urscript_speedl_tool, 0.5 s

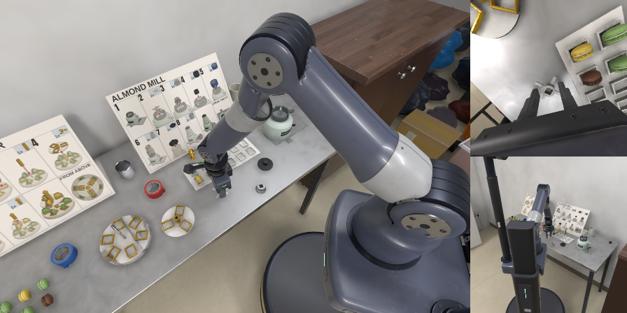R -69 730 425, 0 100 0, -40 0 92, 40. Base. Camera 747, -2 79 61, 100 2 0

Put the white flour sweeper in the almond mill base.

speedl(in_tool([0.000, 0.000, 0.000, 0.00, 0.00, 0.00]), a=5)
rq_move(216)
set_base([0.000, 0.000, 0.000])
